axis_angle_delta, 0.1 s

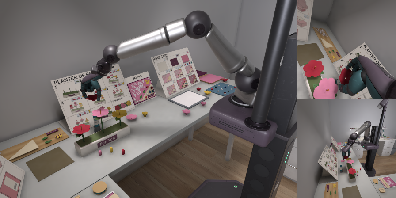R 547 508 228, 2 1 -100, 87 49 2, 32, tips 15 14 124, 15 78 125, 7 43 72, -10 41 64, -22 40 58. Base. Camera -281 906 645, 67 -60 -44, -68 -74 -2

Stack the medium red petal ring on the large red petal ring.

position: -2.5 7.1 -0.1; rotation: 0.01 -0.18 -0.98 3.6; gripper: 2.9; thumb: 0.0 0.2 0.0; index: 0.0 -0.2 0.0; middle: 0.0 0.0 0.0; ring: 0.0 0.0 0.0; little: 0.0 0.0 0.0
base: 0.0 0.0 0.0
